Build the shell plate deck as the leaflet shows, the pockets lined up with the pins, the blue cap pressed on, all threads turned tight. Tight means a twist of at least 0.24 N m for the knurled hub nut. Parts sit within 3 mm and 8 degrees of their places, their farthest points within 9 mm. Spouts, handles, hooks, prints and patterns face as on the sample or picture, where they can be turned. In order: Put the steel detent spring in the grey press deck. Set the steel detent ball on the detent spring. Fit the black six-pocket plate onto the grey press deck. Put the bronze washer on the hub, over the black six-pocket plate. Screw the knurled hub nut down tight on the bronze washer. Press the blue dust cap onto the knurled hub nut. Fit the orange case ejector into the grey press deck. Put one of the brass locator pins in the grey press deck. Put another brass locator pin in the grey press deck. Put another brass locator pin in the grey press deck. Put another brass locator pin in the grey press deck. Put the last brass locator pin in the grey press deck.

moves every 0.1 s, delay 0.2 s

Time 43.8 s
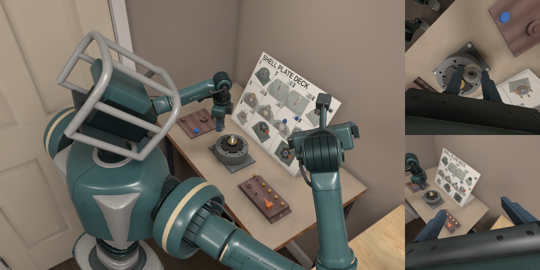C543 R566635399533549581591461486110e558672316 L518729507502600501525498597035e448694489

L513505489500495500500
L506507495500497499500
L501505499
L500501501500499500500
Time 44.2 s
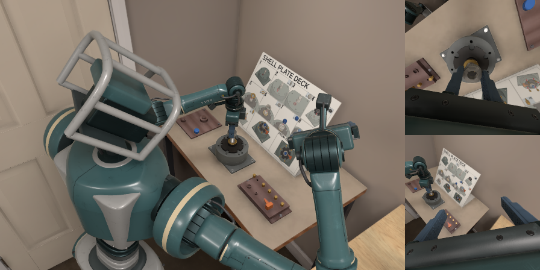C543 R566635399533549581591461486110e558672316 L526730499502600501514499599035e453694484

hold
hold
L499503499500499500500
L499506499500497500500
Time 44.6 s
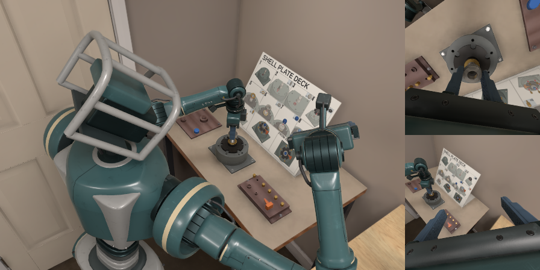C543 R566635399533549581591461486110e558672316 L526730500502600501513499599035e454694484

L500510500500495500500
L500512500499494500500
L500511499499495500500
L500508500500496500500
